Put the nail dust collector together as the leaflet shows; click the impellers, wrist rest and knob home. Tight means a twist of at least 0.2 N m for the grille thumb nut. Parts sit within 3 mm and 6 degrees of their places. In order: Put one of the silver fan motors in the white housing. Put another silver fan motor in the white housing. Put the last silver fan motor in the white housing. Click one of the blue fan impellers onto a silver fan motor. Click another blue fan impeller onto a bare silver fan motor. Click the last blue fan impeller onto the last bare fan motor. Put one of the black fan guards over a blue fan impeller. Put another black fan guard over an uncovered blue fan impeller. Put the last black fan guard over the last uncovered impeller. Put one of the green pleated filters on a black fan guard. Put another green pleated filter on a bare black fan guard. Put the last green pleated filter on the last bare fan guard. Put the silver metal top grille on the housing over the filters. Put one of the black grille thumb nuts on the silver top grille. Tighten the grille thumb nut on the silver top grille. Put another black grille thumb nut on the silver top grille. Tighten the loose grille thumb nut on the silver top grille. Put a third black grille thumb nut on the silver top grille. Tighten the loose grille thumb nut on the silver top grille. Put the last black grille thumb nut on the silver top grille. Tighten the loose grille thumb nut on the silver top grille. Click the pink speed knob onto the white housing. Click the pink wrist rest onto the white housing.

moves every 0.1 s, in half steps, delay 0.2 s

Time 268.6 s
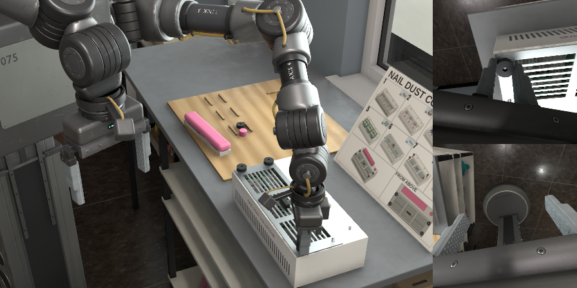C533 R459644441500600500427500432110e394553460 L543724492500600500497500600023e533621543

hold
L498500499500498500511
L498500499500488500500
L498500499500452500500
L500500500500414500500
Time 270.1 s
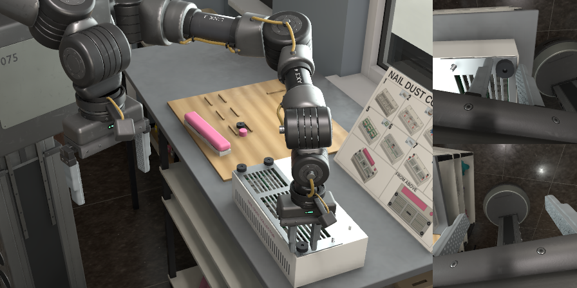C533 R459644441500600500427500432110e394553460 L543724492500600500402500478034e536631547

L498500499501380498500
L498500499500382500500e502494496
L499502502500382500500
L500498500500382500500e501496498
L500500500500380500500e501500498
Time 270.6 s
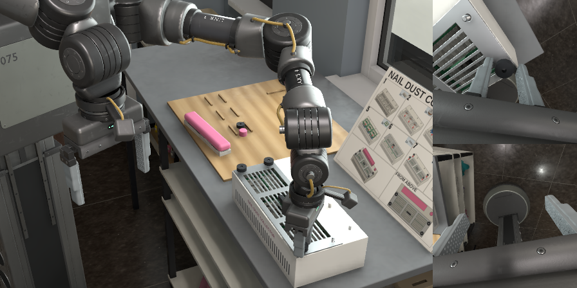C533 R458644441500600500427500432110e394553460 L543725492500600500457500410034e536632547

L500498500500380500500e499490497
L500500500500380500500
L500498500500382500500e501494498
L500502500500382500500
L500500500500382500500e501498498
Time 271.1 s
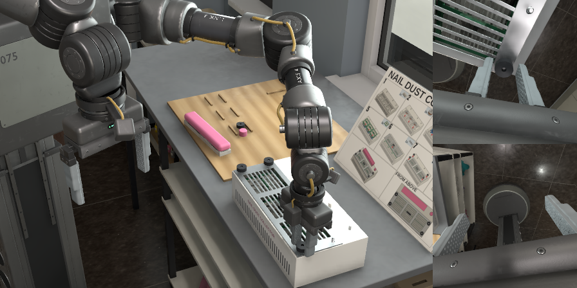C533 R458644441500600500427500432110e394553460 L543724492500600500561500420034e536632547

L500500500500380500500e499504502
L499498502500380500500e499494502
L498500499500382500500
L499500502500380500500e499496502
L500500500500382500500
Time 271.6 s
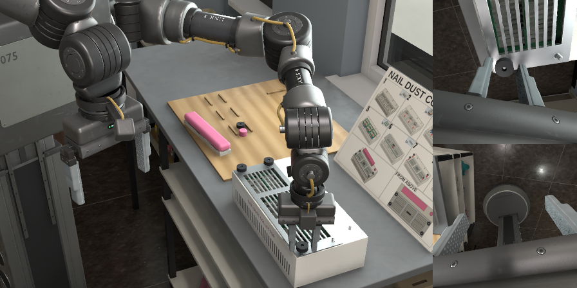C533 R459644441500600500427500432110e394553460 L543724492500600500600500508034e536632547

L500498500500390500500
L498500499499426502500
L500500500500468500500
hold
L498500499500500500500
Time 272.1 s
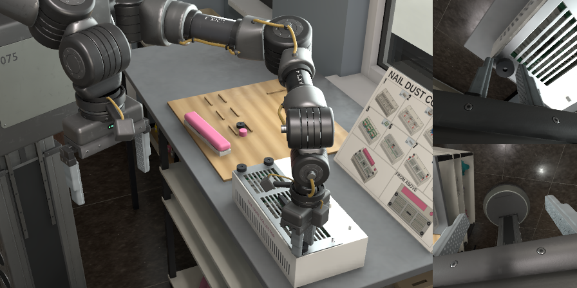C533 R458644441500600500427500432110e394553460 L543724492500600500564500577034e536634548

hold
hold
L500500500500502500479
L500500500500512500500
L500500500500546500500e500486496
L500500500500584500500
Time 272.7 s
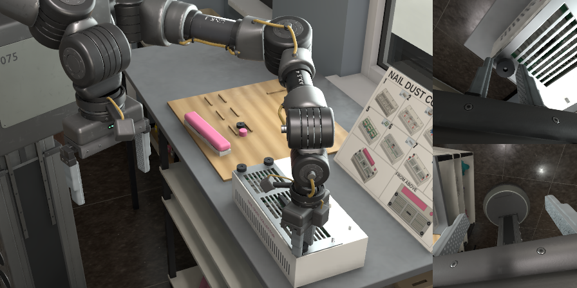C533 R459644441500600500427500432110e394553460 L543725492500600500562500578034e536634548

L500500500500608500500
L500500500500616500500e499476493
L500500500500618500500
L500500500500620500500
L500500500500618500500e497470492
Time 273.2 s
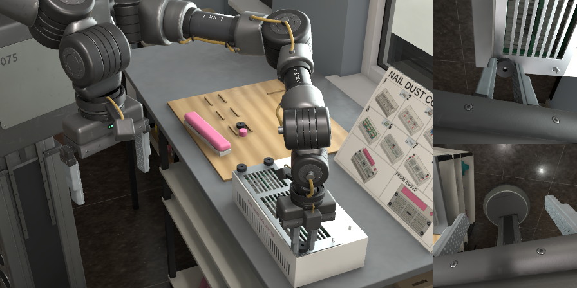C533 R458644441500600500427500432110e394553461 L543725492500600500597500525024e535630547

L502500501500618500500
L502500501500618500500
L502500501500618500500e500490500
L502500501500618500500e500498500
L502500501500618500500
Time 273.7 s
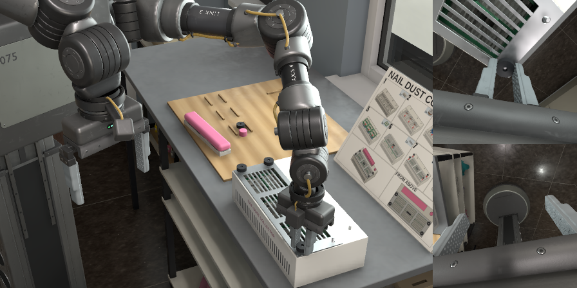C533 R458644441500600500427500432110e394553460 L542725492499600500573500431023e534624544

L503500499500618500500e503502503
L503500499500618500500
L503500499498618499500e501504503
L503500499498618499500e501502503
L503500497498618499500
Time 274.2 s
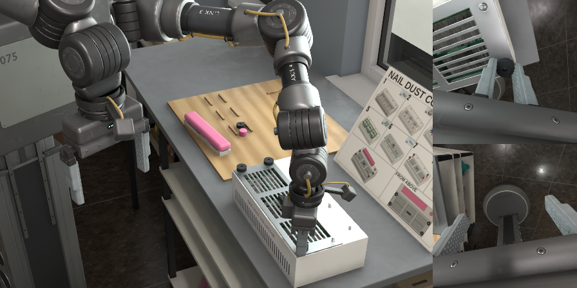C533 R458644441500600500427500432110e394553460 L542725492500600500483500402023e534624544

L503500497498618499500e501504503
L503500497498620499500
L502500496498618499500e501506503
L502500496498618499500
L502500496499618502500e503502503
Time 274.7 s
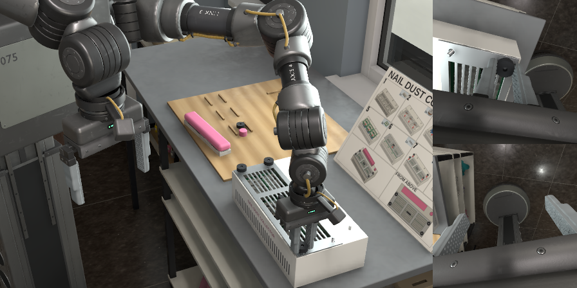C533 R458644441500600500427500432110e394553460 L542725492500600501404500470023e534624544

L502500496499620502500e500504500
L500500496499618502500e500504500
L500500496499620502500e500502500
L500500496499618502500
L499500497499618502500
